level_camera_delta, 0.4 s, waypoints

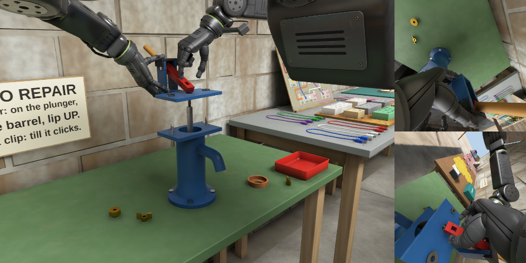R -19 68 785, -17 97 19, -80 -3 -59, 25, tips 13 13 104, 12 65 106, 5 36 62, -8 34 56, -18 33 50. L -97 74 850, 74 7 66, -2 -99 12, 81, tips 13 10 103, 19 -95 102, 4 -94 105, -9 -96 100, -24 -82 89. Base. Camera 414, -1 27 96, 100 2 0

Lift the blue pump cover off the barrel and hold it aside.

R565480541499500500500t500499500i500500500m500500500l500500500 L475469472499489497497t503457500i497547504m500532500r500523505 B500500500
